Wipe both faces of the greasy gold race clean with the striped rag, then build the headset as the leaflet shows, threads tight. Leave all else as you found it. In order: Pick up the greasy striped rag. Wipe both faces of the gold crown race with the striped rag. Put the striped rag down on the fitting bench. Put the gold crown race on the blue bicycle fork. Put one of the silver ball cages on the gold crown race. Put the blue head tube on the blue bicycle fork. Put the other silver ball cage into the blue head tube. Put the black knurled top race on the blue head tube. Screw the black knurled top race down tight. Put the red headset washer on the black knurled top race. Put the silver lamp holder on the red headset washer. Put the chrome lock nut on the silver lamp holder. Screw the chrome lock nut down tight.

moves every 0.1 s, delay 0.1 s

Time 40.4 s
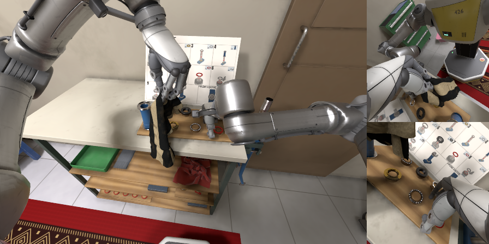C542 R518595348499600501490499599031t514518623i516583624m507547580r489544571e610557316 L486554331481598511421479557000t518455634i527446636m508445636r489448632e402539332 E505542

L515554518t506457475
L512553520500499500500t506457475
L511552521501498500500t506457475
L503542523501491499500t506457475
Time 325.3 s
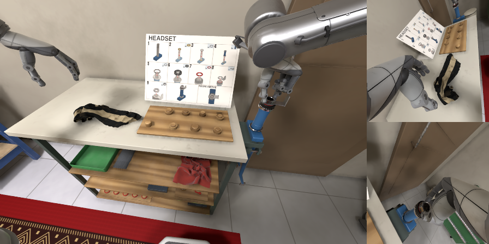C542 R566561349507600493595495532015t515528633i519572635m507548569r489545561e606488291 L387554365500600500419500442081t511498634i525400636m507400635r489400631e350534272 E505542

R500500498500499500500t500504499i500495499m500499501r500500501
R500500498500491500500t500499500i501500500r500499501
R500500498500470500500i501500500e522505484
R501500498500449500500t500499500i501500500
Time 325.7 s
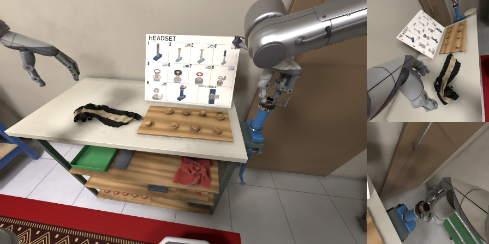C542 R566561349508599494591495541017t515527633i519575636m507547569r489545561e610489288 L387554365500600500419500442081t511498634i525400636m507400635r489400631e350534272 E505542

R501501497500439501500t500499500
R501501497500437501500t499496500i500501499e554530455
R502501497501437501500i500502499
R502501497501438501500
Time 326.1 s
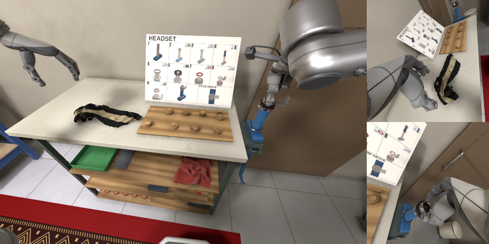C542 R566561349511599501531496595021t514525633i519575635m507547569r489545561e630500272 L387554365500600500419500442081t511498634i525400636m507400635r489400631e350534273 E505542

R502501498501440501500m500500502r500500501e531525458
R502500499501443502500i499501500m500500504r500499503
R502500499500448502500i498501500m500500507r500499506
R503500499500451502500i498502500m500500507r500499506
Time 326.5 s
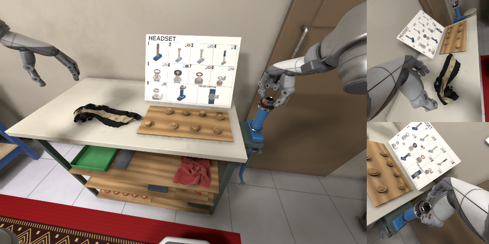C542 R566561348506599508451496587023t514523633i519577635m507547572r489544563e639507260 L387554365500600500419500442081t511498634i525400636m507400635r489400631e350534273 E505542

R502500500500458502500m500500506r500500506
R500500500501475502500t500499501
R500500499500491501500e501504505
Ri499500500
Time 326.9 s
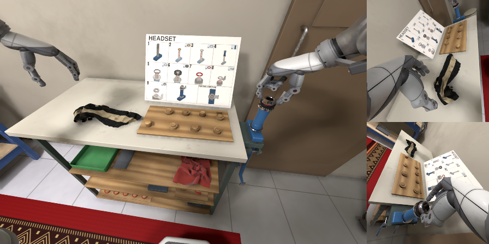C542 R566561349501599510417495556025t514522634i517579635m507547579r489544570e639508260 L387554365500600500419500442081t511498634i525400636m507400635r489400631e350534273 E505542

Rt500501500
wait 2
Rt500501500i500501501m500500501r500500501
R500501499500501500500t501504500i500497500
R500501499500502500500t501505500i500496500
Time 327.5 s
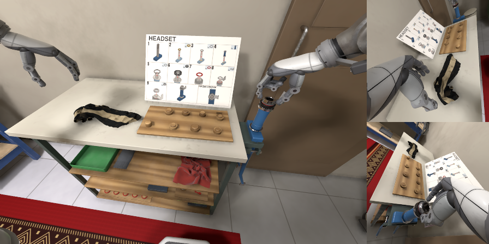C542 R566561349500600510417495555025t514522634i516580636m507547580r489544571e640509261 L387554365500600500419500442081t511498634i525400636m507400635r489400631e350534273 E505542

R501502499500506500500t501505500i500494500
R501502499500521500500t500499500
R500501499500537500500i500495500
R498500499501547500500t501511498i501489498m500500499r500500499
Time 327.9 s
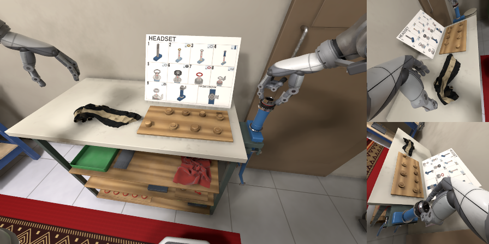C542 R566562349503600509429496571021t514525634i516576636m507547580r489544571e640509259 L387554365500600500419500442081t511498634i525400636m507400635r489400631e350534273 E505542

R498501499501553500500t502524494i503479494m500500497r500500497
R499501500501557500500t503532489i504471488m500500496e482484530
R499501500501559499500t502529490i504471489r500500497
R500500501501561499500t503530490i505470489m500500497r500500497e460470548
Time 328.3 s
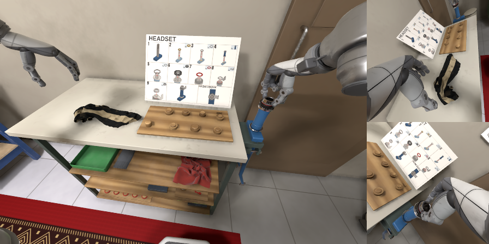C542 R566562349507600505496496600015t515529634i516572635m507547577r489544569e634504269 L387554365500600500419500442081t511498634i525400636m507400635r489400631e350534273 E505542

R500500501500563499500t503530490m500500497r500500497
R500500500500563499500t503531489m500500497r500500497
R501500500500563498500t503531489m500500497r500501497e444473544
R501500499500556498500t503531489m500500497r500501497e446474533
